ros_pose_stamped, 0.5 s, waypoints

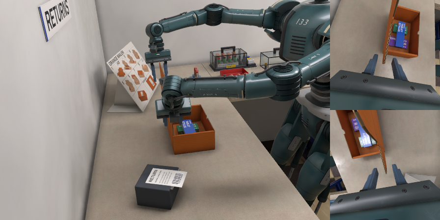R 612 -203 210, -3 21 -98, 100 2 -2, 40. L 606 154 173, -2 -57 -82, -100 3 0, 40. Base. Camera 699 1131 681, -6 -90 -43, -99 11 -8
right_pose: {position: {x: 0.6121, y: -0.2027, z: 0.2104}, orientation: {x: -0.697, y: -0.709, z: -0.064, w: 0.083}}
right_gripper: {position: 0.0404}
left_pose: {position: {x: 0.6062, y: 0.1536, z: 0.1731}, orientation: {x: 0.665, y: -0.683, z: 0.209, w: 0.217}}
left_gripper: {position: 0.0398}
base: {forward: 0.0000, left: 0.0000, turn_left: 0.000}

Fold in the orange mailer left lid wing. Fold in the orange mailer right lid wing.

right_pose: {position: {x: 0.6121, y: -0.2027, z: 0.2102}, orientation: {x: -0.697, y: -0.709, z: -0.065, w: 0.083}}
right_gripper: {position: 0.0004}
left_pose: {position: {x: 0.6063, y: 0.1536, z: 0.1729}, orientation: {x: 0.665, y: -0.683, z: 0.209, w: 0.217}}
left_gripper: {position: 0.0000}
base: {forward: 0.0002, left: 0.0001, turn_left: 0.000}
